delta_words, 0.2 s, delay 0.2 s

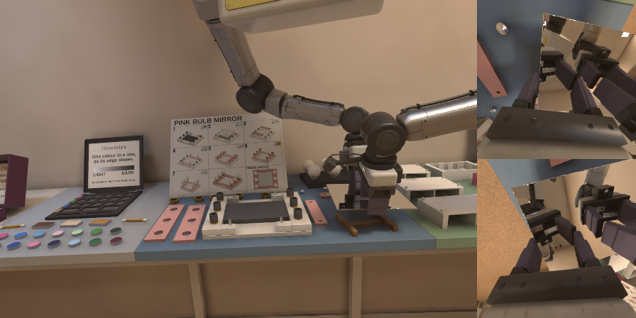R 294 280 629, 4 97 25, 14 -25 96, 56. L 312 280 746, -3 97 -24, -15 -25 -96, 56. Base. Camera 361, -2 24 97, 100 8 0

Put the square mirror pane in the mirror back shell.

R left 67 up 6 away 17 tipaway 1 ccw 1 close 1 L left 71 up 4 away 13 tipnear 1 ccw 1 close 1 B500500500
